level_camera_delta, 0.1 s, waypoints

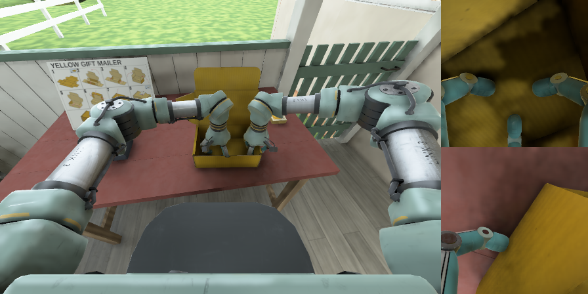R 142 512 415, 3 100 2, -100 3 -2, 6, tips 0 -15 130, 6 6 127, -6 6 128. L -10 510 414, -2 100 0, -100 -2 -2, 48, tips 0 31 133, 29 -16 132, -28 -16 133. Base. Head 0 49. Camera 512, 0 75 66, 100 0 0

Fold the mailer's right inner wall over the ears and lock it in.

R500507500510500501494t500513493i490492492m510492491 L498511498499500502514t500500499i510495506m493497504 B500500500 E500495
